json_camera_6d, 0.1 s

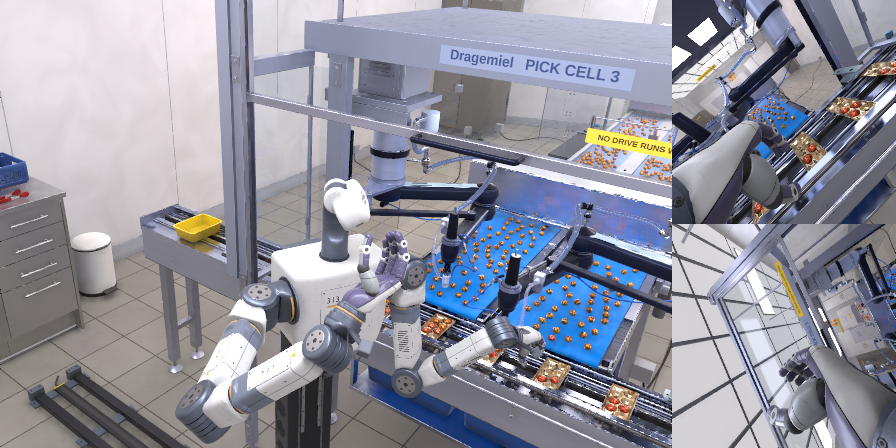R 86 29 1073, 1 -100 -10, 89 -4 46, 45, tips 15 17 124, 21 77 125, 4 77 126, -12 78 122, -27 79 109. L 585 400 1766, 22 77 59, -75 53 -41, 45, tips 15 -16 124, 24 -77 125, 6 -77 125, -10 -40 66, -21 -39 60. Base. Camera 1242, 4 -91 -42
{"right": {"position": [0.086, 0.029, 1.073], "rotation": [0.462, 0.089, -0.882, 0.887, -0.037, 0.461], "gripper": 0.045, "thumb": [0.015, 0.017, 0.124], "index": [0.021, 0.077, 0.125], "middle": [0.004, 0.077, 0.126], "ring": [-0.012, 0.078, 0.122], "little": [-0.027, 0.079, 0.109]}, "left": {"position": [0.585, 0.400, 1.766], "rotation": [0.628, 0.350, -0.695, -0.746, 0.527, -0.408], "gripper": 0.045, "thumb": [0.015, -0.016, 0.124], "index": [0.024, -0.077, 0.125], "middle": [0.006, -0.077, 0.125], "ring": [-0.010, -0.040, 0.066], "little": [-0.021, -0.039, 0.060]}, "base": [0.000, 0.000, 0.000]}

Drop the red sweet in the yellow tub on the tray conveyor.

{"right": {"position": [0.084, 0.028, 1.074], "rotation": [0.462, 0.089, -0.882, 0.887, -0.036, 0.461], "gripper": 0.045, "thumb": [0.015, 0.017, 0.124], "index": [0.021, 0.077, 0.125], "middle": [0.004, 0.077, 0.126], "ring": [-0.012, 0.077, 0.122], "little": [-0.028, 0.080, 0.109]}, "left": {"position": [0.584, 0.399, 1.767], "rotation": [0.628, 0.349, -0.695, -0.745, 0.528, -0.408], "gripper": 0.045, "thumb": [0.015, -0.017, 0.124], "index": [0.024, -0.077, 0.125], "middle": [0.006, -0.076, 0.125], "ring": [-0.010, -0.040, 0.066], "little": [-0.022, -0.039, 0.060]}, "base": [0.055, 0.025, 0.038]}
